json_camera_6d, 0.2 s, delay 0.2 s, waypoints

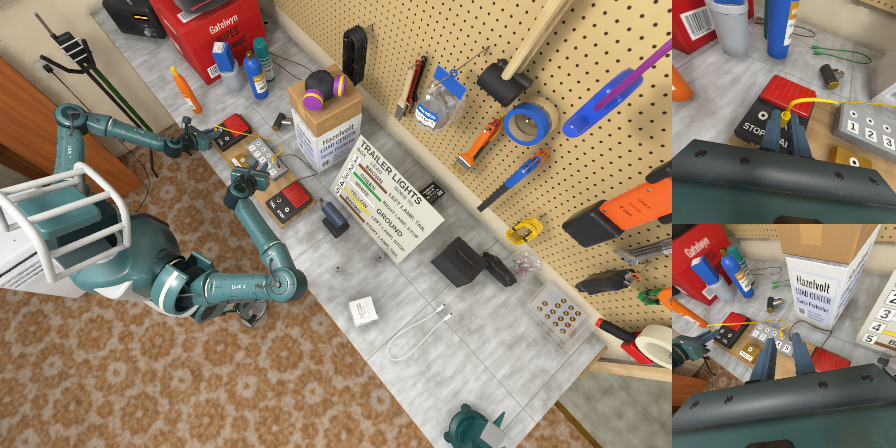R -253 -198 1103, 15 -58 80, 98 21 -4, 22. L -499 -383 1359, 48 -49 73, 82 55 -17, 11. Base. Camera 1274, 0 -32 -95
{"right": {"position": [-0.253, -0.198, 1.103], "rotation": [0.142, -0.789, -0.598, 0.978, 0.206, -0.040], "gripper": 0.022}, "left": {"position": [-0.499, -0.383, 1.359], "rotation": [0.318, -0.679, -0.662, 0.818, 0.549, -0.170], "gripper": 0.011}, "base": [0.000, 0.000, 0.000]}

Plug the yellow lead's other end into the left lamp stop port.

{"right": {"position": [-0.254, -0.198, 1.102], "rotation": [0.148, -0.786, -0.600, 0.975, 0.216, -0.043], "gripper": 0.022}, "left": {"position": [-0.509, -0.410, 1.384], "rotation": [0.332, -0.677, -0.657, 0.817, 0.554, -0.159], "gripper": 0.000}, "base": [0.000, 0.000, 0.000]}
